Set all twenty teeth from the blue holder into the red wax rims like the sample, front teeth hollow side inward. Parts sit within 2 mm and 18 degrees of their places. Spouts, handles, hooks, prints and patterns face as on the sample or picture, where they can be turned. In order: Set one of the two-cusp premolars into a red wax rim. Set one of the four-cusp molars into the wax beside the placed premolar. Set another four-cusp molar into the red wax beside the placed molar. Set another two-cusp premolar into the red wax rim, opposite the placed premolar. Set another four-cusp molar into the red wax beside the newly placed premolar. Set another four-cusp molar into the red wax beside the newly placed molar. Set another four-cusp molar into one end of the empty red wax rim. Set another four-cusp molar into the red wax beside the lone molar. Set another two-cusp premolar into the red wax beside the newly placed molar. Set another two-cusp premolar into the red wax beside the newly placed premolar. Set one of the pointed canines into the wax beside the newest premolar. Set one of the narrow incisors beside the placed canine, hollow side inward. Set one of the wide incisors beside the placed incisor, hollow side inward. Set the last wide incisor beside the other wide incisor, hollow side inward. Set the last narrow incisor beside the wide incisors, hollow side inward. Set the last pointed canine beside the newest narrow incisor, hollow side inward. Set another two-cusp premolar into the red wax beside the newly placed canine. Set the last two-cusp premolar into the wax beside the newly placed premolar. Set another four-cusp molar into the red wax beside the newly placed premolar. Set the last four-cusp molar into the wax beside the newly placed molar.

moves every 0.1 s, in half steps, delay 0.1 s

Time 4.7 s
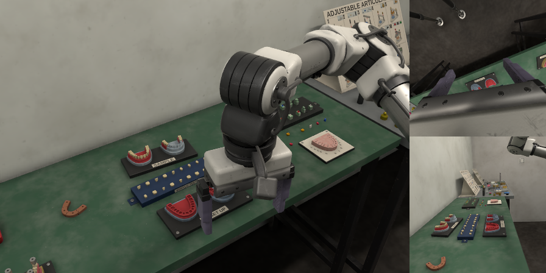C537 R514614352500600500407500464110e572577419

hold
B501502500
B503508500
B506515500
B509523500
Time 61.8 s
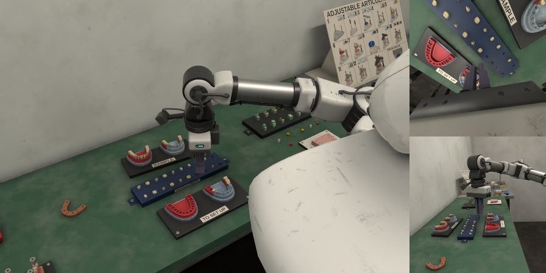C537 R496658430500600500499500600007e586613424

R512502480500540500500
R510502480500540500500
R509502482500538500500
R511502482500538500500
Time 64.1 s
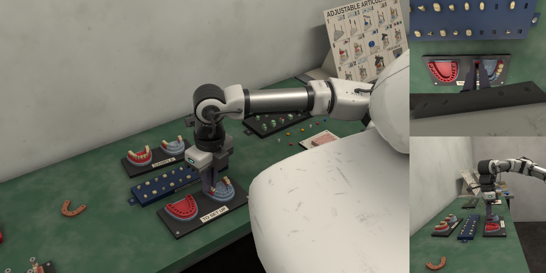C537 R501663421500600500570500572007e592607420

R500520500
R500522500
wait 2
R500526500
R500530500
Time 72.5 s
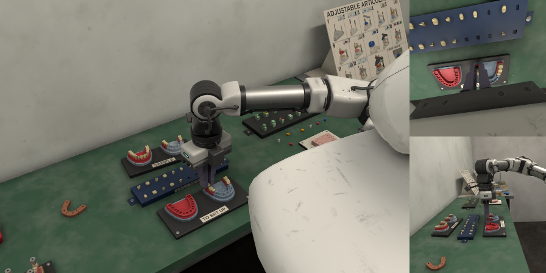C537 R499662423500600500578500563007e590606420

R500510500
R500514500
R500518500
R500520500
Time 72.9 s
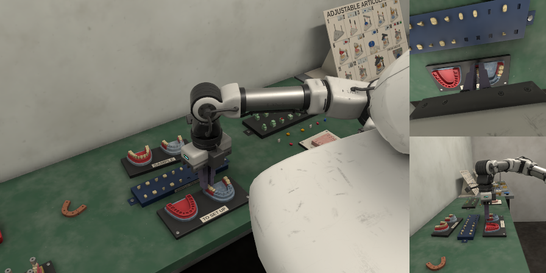C537 R499663423500600500578500563007e591606420

hold
hold
R500510500
R500502500498500499510
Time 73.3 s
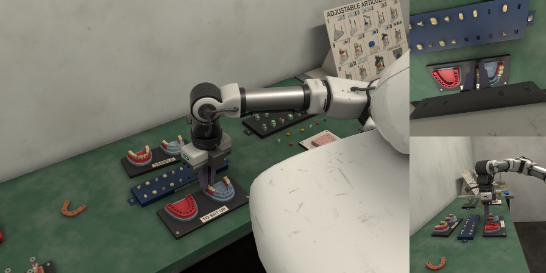C537 R499663423500600500578500563007e590606420

R500500500500500500509
hold
hold
R500498500
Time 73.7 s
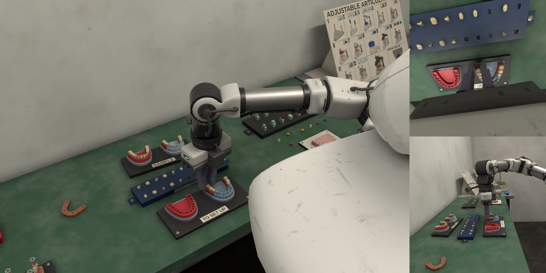C537 R499663423500600500578500563016e590606420

R500490500
R500480500500498500500
R498476501500488500500e495502503
R494480500500476500500
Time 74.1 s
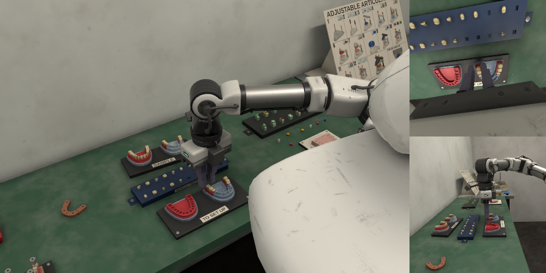C537 R499661423500600500577500564016e590605420

R488488499500466500500
R482494499500462500500
R476498497500462500500
R471498498500462500500
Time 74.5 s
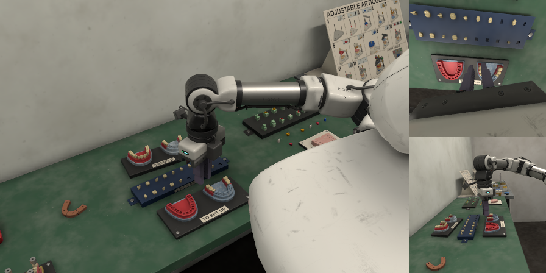C537 R497658423500600500560500580016e588607422

R468498497500462500500
R465498498500462500500
R465498498500462500500
R465498498500462500500
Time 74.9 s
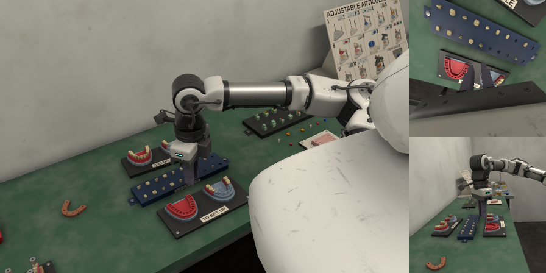C537 R490658422500600500535500594016e581609424

R466500496500462500500
R463500498500460500500
R463500498500460500500
R465502498500462500500
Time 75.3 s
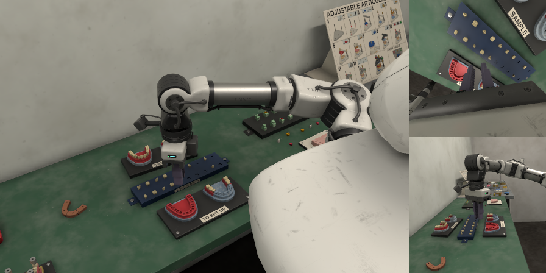C537 R482658422500600500507500600016e573610427

R466502496500462500500
R465502498500462500500
R466502496500462500500
R470504498499462502500
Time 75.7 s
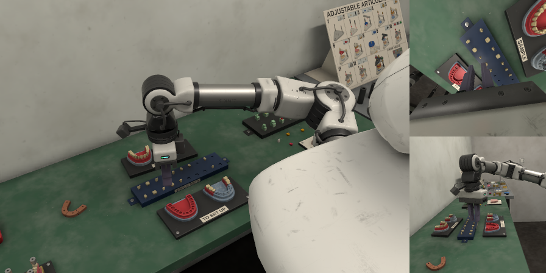C537 R475658421501600500480501598016e566612428

R473512499499462502500
R479518500500462500500
R486522498500466500500
R490524497500470500500
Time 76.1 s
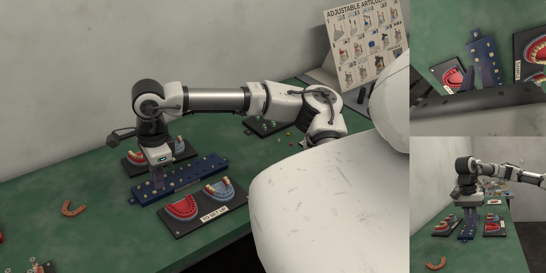C537 R470661421501600499454501589016e560615429

R496524499500482500500
R498522499
R500516500
R500510500
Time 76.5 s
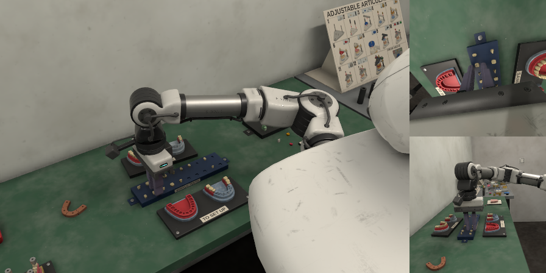C537 R469665420501600499445501583016e559618430

hold
R500502500
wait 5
R500500500500500500484
hold
hold
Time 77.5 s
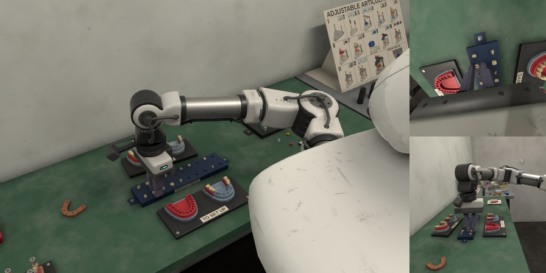C537 R469666421501600499445501583016e559618430

hold
hold
hold
R502496501
R500488500
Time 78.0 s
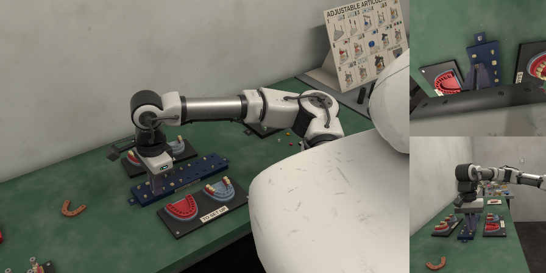C537 R469666421500600500445500583007e559618430

R502478501500506500500
R502464499500518500500
R503454497502530501500
R504466493500536500500
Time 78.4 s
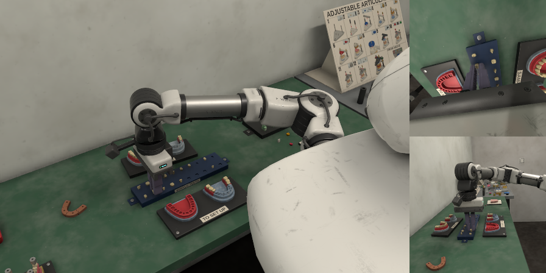C537 R469663421500600499449501586007e559617430

R507482491500538500500
R510490486500538500500e509494498
R511496484500538500500
R511500484500538500500
